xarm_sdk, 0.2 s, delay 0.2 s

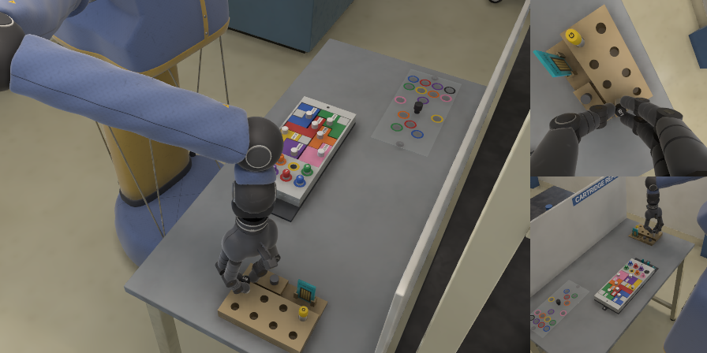R 774 -446 925, -3 -6 -100, -38 -92 7, 6, tips 0 -16 176, 15 12 177, -15 14 178. Base. Camera 1201 -902 1916, -43 52 -74, 76 65 1
arm.set_servo_cartesian([774.3, -445.8, 925.2, 176.1, 0.0, -22.6])
arm.set_gripper_position(34)
arm.move_thumb(0.0, -15.9, 176.0)
arm.move_index(15.2, 11.7, 177.4)
arm.move_middle(-15.2, 13.6, 178.4)
base.move(0.0, 0.0, 0.0)

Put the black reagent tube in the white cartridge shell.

arm.set_servo_cartesian([766.5, -435.8, 982.0, 176.1, 0.0, -22.6])
arm.set_gripper_position(0)
arm.move_thumb(0.0, -7.9, 172.7)
arm.move_index(15.2, 6.9, 175.5)
arm.move_middle(-15.2, 5.6, 175.3)
